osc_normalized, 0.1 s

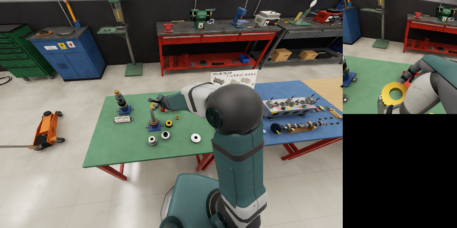R 474 460 270, -8 54 -84, 99 15 0, 31, tips 14 15 124, 15 78 126, 6 45 63. Base. Camera 12 196 841, 59 19 -79, 30 -95 0

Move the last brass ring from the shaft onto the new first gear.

[0.005, -0.130, -0.057, 0.002, 0.002, -0.041, 0.67, 0.000, 0.000, 0.000, 0.000, 0.000, 0.000, 0.000, 0.000, 0.000, 0.000, 0.000, 0.000]
